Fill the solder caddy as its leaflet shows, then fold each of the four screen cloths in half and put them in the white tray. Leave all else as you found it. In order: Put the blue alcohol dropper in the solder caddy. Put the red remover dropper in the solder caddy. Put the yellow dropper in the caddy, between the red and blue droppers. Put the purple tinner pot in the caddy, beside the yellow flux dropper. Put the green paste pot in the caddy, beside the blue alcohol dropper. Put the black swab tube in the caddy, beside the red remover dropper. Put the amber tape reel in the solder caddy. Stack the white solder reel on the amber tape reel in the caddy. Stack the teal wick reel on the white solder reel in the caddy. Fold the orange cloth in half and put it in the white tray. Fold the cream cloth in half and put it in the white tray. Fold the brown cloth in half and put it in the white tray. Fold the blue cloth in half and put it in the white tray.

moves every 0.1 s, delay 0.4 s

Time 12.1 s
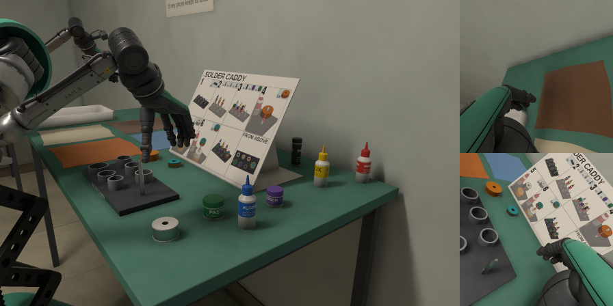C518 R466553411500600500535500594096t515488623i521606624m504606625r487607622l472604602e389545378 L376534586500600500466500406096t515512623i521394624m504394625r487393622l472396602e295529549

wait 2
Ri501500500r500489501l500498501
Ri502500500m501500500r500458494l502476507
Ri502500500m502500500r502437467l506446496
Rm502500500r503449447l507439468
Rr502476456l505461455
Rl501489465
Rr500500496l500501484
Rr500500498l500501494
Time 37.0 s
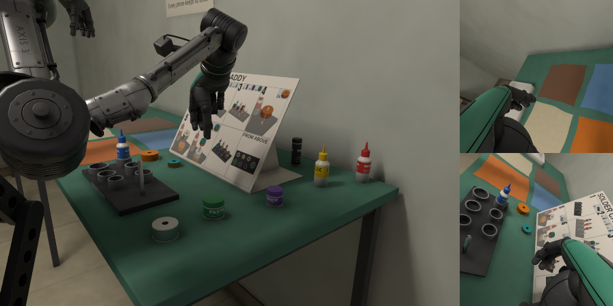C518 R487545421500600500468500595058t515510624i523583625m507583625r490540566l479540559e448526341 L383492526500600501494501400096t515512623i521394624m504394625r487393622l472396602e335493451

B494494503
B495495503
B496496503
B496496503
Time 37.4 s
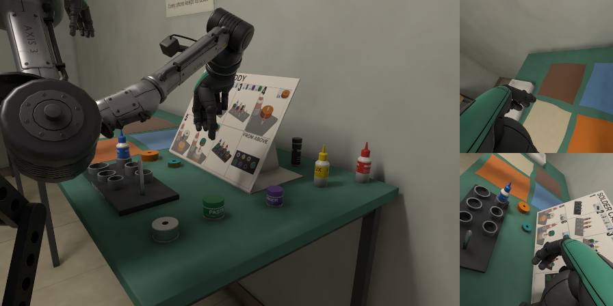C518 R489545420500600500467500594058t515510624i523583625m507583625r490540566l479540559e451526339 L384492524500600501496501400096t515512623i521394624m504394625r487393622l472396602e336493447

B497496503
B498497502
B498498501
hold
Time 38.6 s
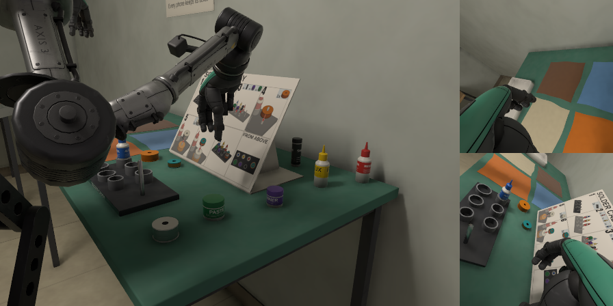C518 R492545418500600500465500594058t515510624i523583625m507583625r490540566l479540559e455526336 L385492520500600501497501400096t515512623i521394624m504394625r487393622l472396602e339493443

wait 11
R502499498500501500500t500502500i500499500m499499500
R505499496500503500500t500507500i500496500m499497500r500500499l500500499
R509499493500506501500t500502500i500499500m500499500r499500500l500499500
R513498490499508502500t500507499i500496500m500496499r500501499l500500499
R518498486499511502500t500498500i500501500m500501500r500500501l501500501
R523497483499513502500m500501500
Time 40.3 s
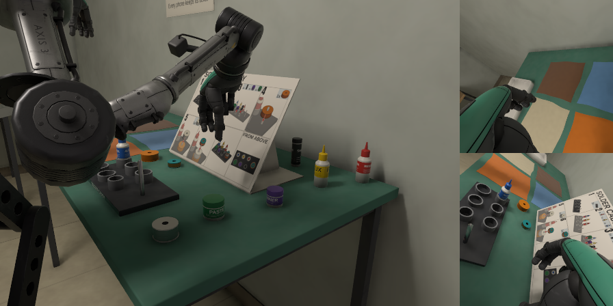C518 R493545417500600500467500594055t515512624i523582625m506582625r490540566l479540559e455526336 L385492520500600501497501400096t515512623i521394624m504394625r487393622l472396602e339493443

R526497482499515502500i500501500
R527497483499516502500
R527497484500517503500
R527497486500517503500
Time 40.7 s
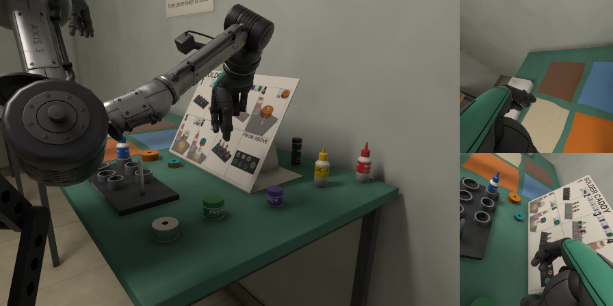C518 R500544412497600499482500598052t515514624i523581625m506581625r490540566l479539559e454526335 L385492520500600501497501400096t515512623i521394624m504394625r487393622l472396602e339493443

R527498488500516502500
R527498489500516502500
R525498491500517502500
R524498493501517502500
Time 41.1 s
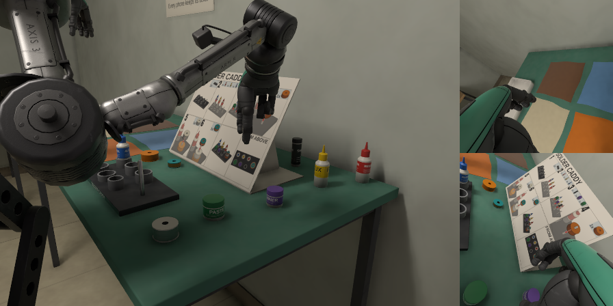C518 R510543405493600500504500600054t515513624i523581625m506581625r490540566l479539560e454526335 L385492520500600501497501400096t515512623i521394624m504394625r487393622l472396602e339493443

R523499495501516502500
R522499497501516502500
R521499500501517502500
R520500502501517502500
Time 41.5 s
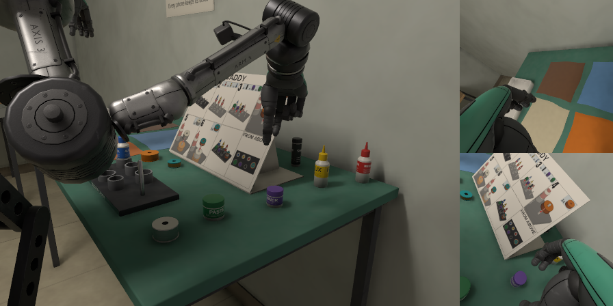C518 R523542401489599504531500595054t515513624i523581625m506581625r490540566l479539560e457526336 L385492520500600501497501400096t515512623i521394624m504394625r487393622l472396602e339493443

R520500503501516501500
R520500503502516501500
R520500504502517501500
R520501505502517502500
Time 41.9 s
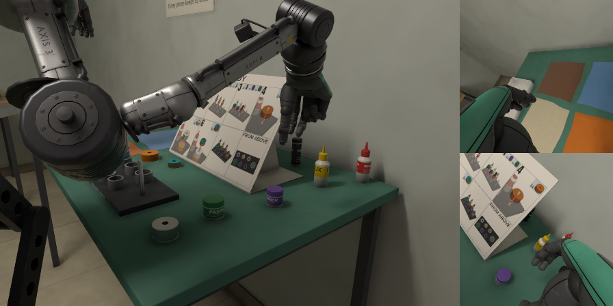C518 R532542400487599508554500584054t515513624i523581625m506582625r490540566l479539560e459526339 L385492520500600501497501400096t515512623i521394624m504394625r487393622l472396602e339493443

R520501506503516502500
R521501507503516502500
R521501508503516501500
R522501508503516501500
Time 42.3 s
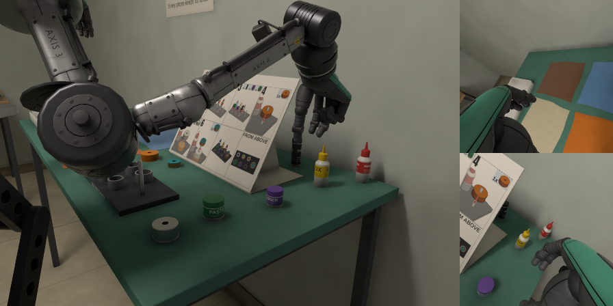C518 R539542402487598514571499571054t515513624i523581625m506582625r490540566l479539560e461527342 L385492520500600501497501400096t515512623i521394624m504394625r487393622l472396602e339493443

R522501509503517501500
R522501510503517502500
R523501511503516502500
R524502513504516501500
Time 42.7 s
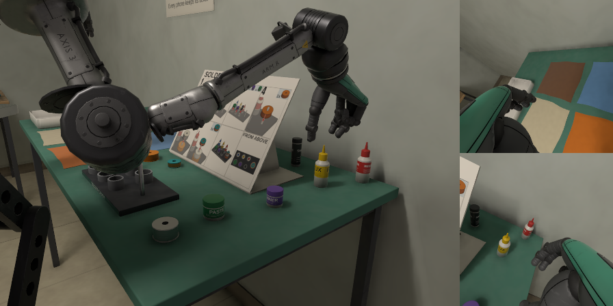C518 R550543406488597522587499550054t515513624i523581625m506582625r490540566l479539560e465528348 L385492520500600501497501400096t515512623i521394624m504394625r487393622l472396602e339493443

R525502516504516501500
R526502518504516501500
R527503521504516500500
R528505523504516500500
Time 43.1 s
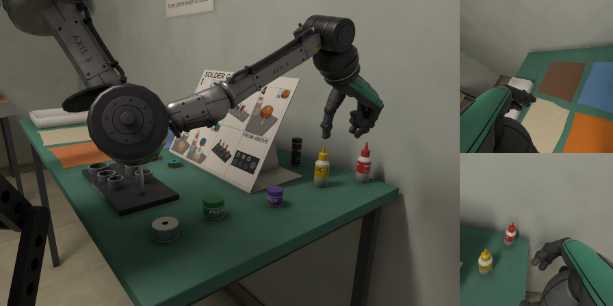C518 R560544411492595530596500527054t515513624i523581625m506582625r490540566l479539560e469528356 L385492520500600501497501400096t515512623i521394624m504394625r487393622l472396602e339493443

R527506525503516500500
R527507527503515499500
R526509528503513498500
R524511529503511499500
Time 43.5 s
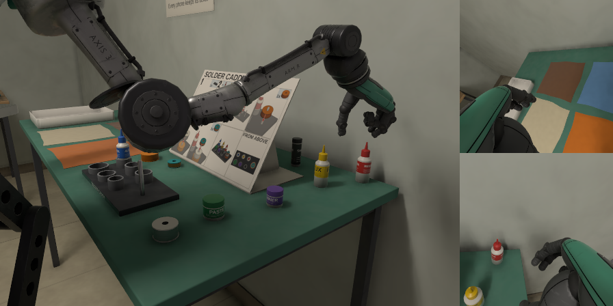C518 R572545420498593537600501504054t515513624i523581625m506582625r490540566l479539560e475526366 L385492520500600501497501400096t515512623i521394624m504394625r487393622l472396602e339493443

R520516529502508499500
R516520528502504499500
R510525524501502499500
R505528520
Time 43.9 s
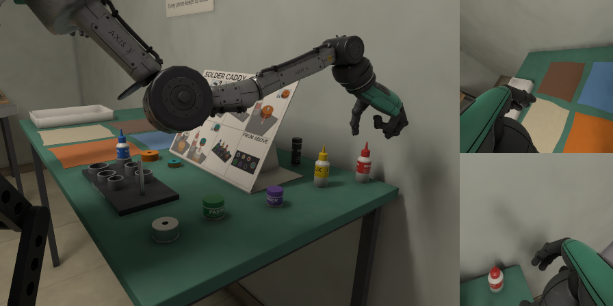C518 R584549431506591540599501484054t515513624i523581625m506582625r490540566l479539560e481521378 L385492520500600501497501400096t515512623i521394624m504394625r487393622l472396602e339493443

R501526516
R498521511
R497514507
R498509504
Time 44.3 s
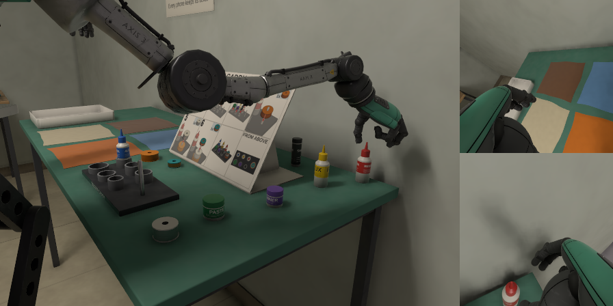C518 R589560442508591541598501480054t515513624i523581625m506582625r490540566l479539560e485516387 L385492520500600501497501400096t515512623i521394624m504394625r487393622l472396602e339493443

hold
hold
hold
hold
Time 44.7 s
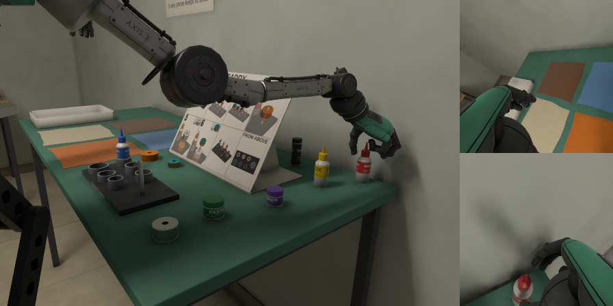C518 R588566445508591541598500480054t515513624i523581625m506582625r490540566l479539560e485515390 L385492520500600501497501400096t515512623i521394624m504394625r487393622l472396602e339493443

R499502501t500504500i500496500m500496500
R499504502t500505500i500498500m500498500r500500499
R499508503t500502500
R500511504t500502500i500499500m500499500
R500513505t500507499i500496500m500496500r500500499l500500499
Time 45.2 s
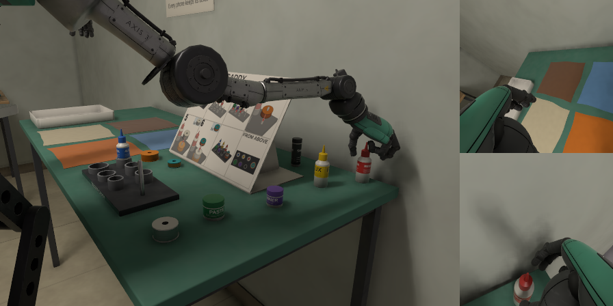C518 R588567445508591541598500480052t515513625i523580625m506581625r490540566l479539560e485515391 L385492520500600501497501400096t515512623i521394624m504394625r487393622l472396602e339493443

R499513504t500501500i500499500m500499500r500501500l500499500
R499509503t500506499i500497500m500497500r500500499l500500499
R500505502t500497500i500501500m500500501r500500501l500500501
R500502501
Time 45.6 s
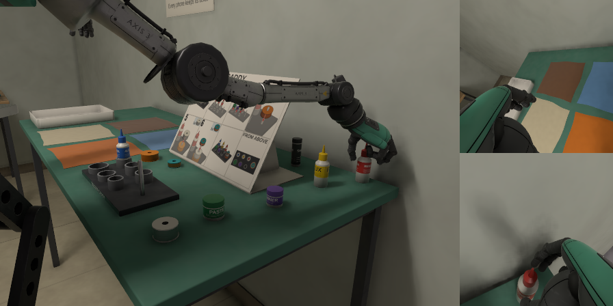C518 R588572447508591541598500480045t515518624i523577625m506578625r490540566l479539559e485514393 L385492520500600501497501400096t515512623i521394624m504394625r487393622l472396602e339493443

R499501500500499500500m500501500
hold
R500499499500500500500
hold
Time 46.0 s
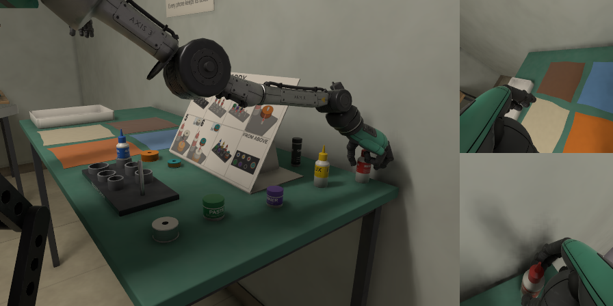C518 R588575448508591541598500480043t515519624i523577625m506577626r490540566l479539560e486512394 L385492520500600501497501400096t515512623i521394624m504394625r487393622l472396602e339493443

R500500500t500505500i500496500m500495500
hold
Ri500496500m500495500
Rt500504500i500496500m500495500
Ri500496500m500495500
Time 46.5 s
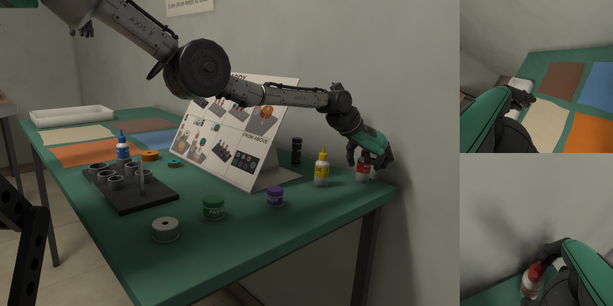C518 R588575448508591541598500481045t515517624i523577625m506577625r490540566l479539560e486513394 L385492520500600501497501400096t515512623i521394624m504394625r487393622l472396602e339493443

Rt500503500i500496500m500495500
Rt500503500i500496500m501500500
Rt500499500i500496500m500501500
Rt500501500i501500500m500499500
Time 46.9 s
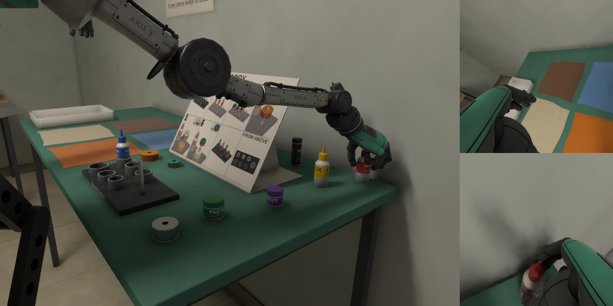C518 R588575448508591541598500481033t515523624i523571625m506570625r490540566l479539560e486513394 L385492520500600501497501400096t515512623i521394624m504394625r487393622l472396602e339493443

Rt500506499i500498499m499495499r500500499l500500499
Rt501512498i499496499m500493498r500500497l500500497
Rt501510498m500495498l501500497
Rt501510498i499495499m500494498r500500497
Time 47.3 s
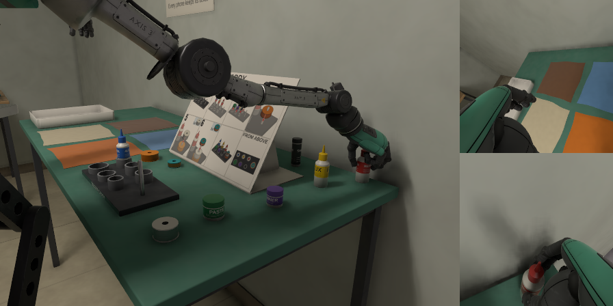C518 R588575448508591541598500480031t515523624i524568625m506569626r490540566l479539560e486513394 L385492520500600501497501400096t515512623i521394624m504394625r487393622l472396602e339493443

Rt501510498r500500497l501501497
hold
Rt501511498r500500497
Rr500500497l500500498
R500497500t501512497i500495499l500500498
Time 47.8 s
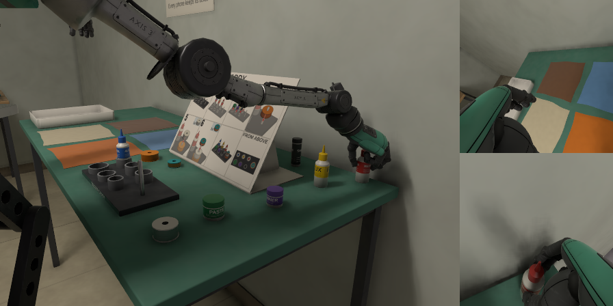C518 R588575448508591541598500481028t515525624i523568625m506568625r490540563l479539557e486513394 L385492520500600501497501400096t515512623i521394624m504394625r487393622l472396602e339493443

R500494499m500493498r499501497l500500498
R500488498i499494499l500501498
R499480496
R498472491500499500500r500501499l500501499
